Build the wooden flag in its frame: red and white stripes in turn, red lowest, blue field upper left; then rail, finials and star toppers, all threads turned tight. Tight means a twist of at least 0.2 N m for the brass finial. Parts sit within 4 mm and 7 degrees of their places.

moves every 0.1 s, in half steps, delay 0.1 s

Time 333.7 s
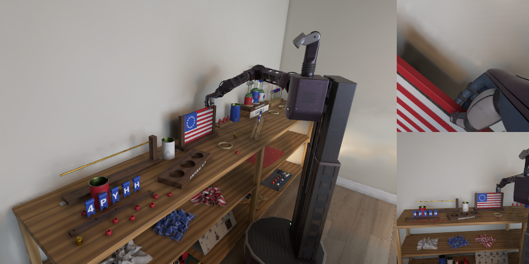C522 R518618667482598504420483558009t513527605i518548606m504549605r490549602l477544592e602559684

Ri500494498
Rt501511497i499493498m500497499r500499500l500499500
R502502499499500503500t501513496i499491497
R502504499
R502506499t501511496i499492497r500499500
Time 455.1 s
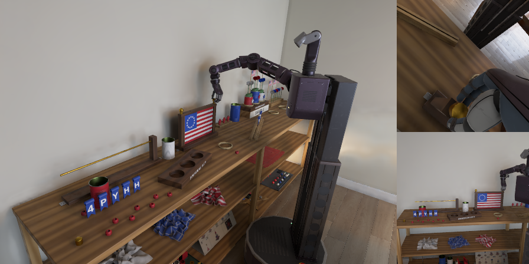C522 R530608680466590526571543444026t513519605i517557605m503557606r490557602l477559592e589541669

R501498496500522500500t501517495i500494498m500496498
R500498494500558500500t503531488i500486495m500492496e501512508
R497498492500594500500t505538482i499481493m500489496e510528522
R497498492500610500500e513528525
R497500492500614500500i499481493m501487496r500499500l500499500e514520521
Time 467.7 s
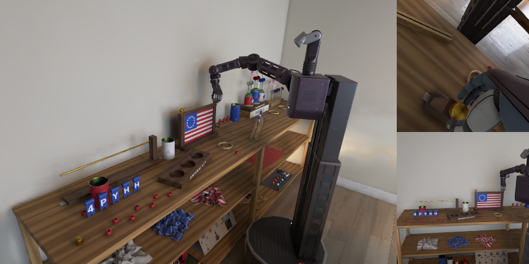C522 R530608680469591529566542438032t513517604i518561605m503561605r490562602l477563592e588542670

Rt500504500i500497500m500495500r500495500l500495500
R501498496500504500500
R501498496500512500500t500504500i500497500m500495500r500495500l500495500
R501498496500524500500t500499500i500497500m500496500r500495500l500496500
R500500494501556502500i500497501m501500500e507514514
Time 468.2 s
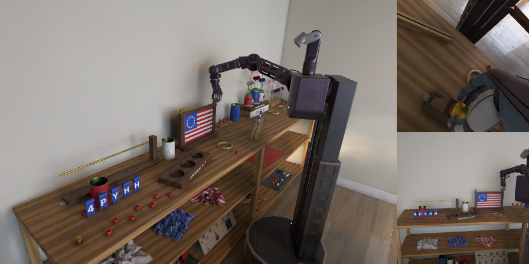C522 R530608680471591530564542435026t513519604i518558605m503557605r490557602l477558592e588542670

R497500492500590500500i500497500r500498500e513528523
R496498495500606500500t501507499m500497499r500497500l500497500e511520519
R495498498500612500500t502522494i499491497m500492498e512512517
R494498496500612500500t504534486i499484494m500488496
R492498496500612500500t504534484i499481493m500486495e517508517
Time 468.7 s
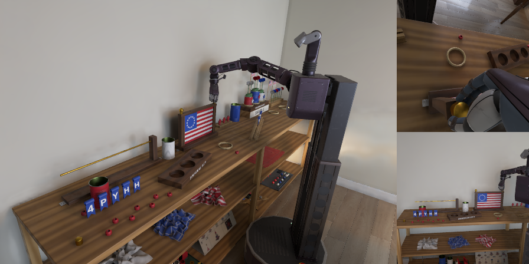C522 R530608680500591542500542409022t513522604i518556605m503558606r490552602l477554592e591546674

R493496498500612500500t503534484i499480492m501485494r500498500l500498500
R494496500501612502500t502529487i499481493e519502519
R492496503501612502500e519502517
R495496504500612500500t501526489i500484494m500486495e519508517
R496496506500612500500t500523491i500486495m500488495
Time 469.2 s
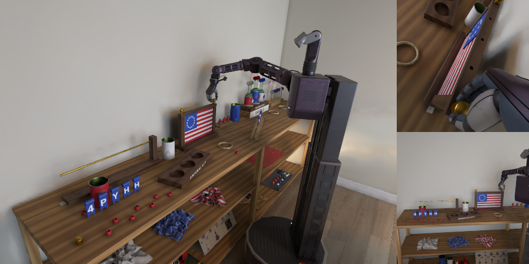C522 R529608679536591522422542453019t514525604i517556605m504557606r490550602l477552592e595547678

R498496507500612500500t499520493i500487496m500488496e512502510
R501496508500612500500t498518494m501489496
R503496509502612499500t498517495i499488497
R505496509502612499500t498516495i499490497m501490497
R507496508502612499500t499516495e499478490
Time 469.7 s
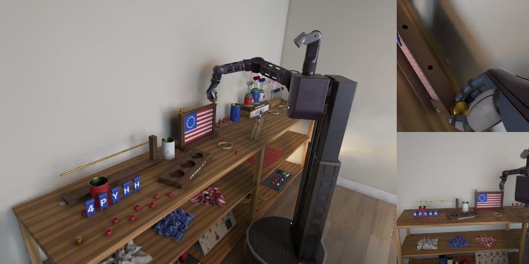C522 R528608680537590480420543542021t513523604i519555605m504557606r490550602l477552592e598546680

R512496509500612500500t499515496i499492498m500491497e493476487
R513496506500612500500e491480486
R514496504501610497500t500516495
R516496503501612497500
R517496500499614498500t499515496
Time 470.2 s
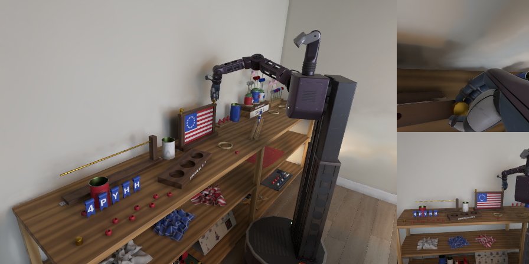C522 R528608681502590457494543590021t513523604i519555605m504557606r490550602l477552592e596542677

R516496498499612498500e483494483
R515496495501612497500e479492478
R514496493501606497500e479490476
R513496493499568498500t501515496i499494498m500492497e486494484
Rt502514496
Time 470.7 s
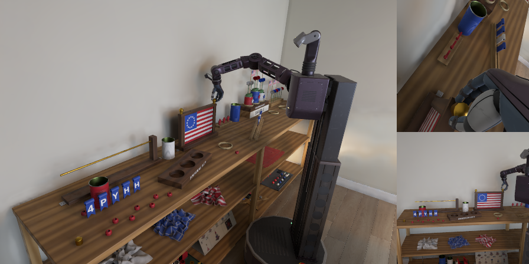C522 R529608682465590476574543552021t511522605i519554605m504556606r490550602l477552592e592540673

Ri499495498
Rt503513496i499496498
R508494493t503511498i499497499m500494498
R508494493499498498500t501504499i500499500m500498499
R508492493499494498500t500499500i500501500m500501500r500501500l500501500
R506492494499486498500t499497500i500502500m500503500r500504500l500504500
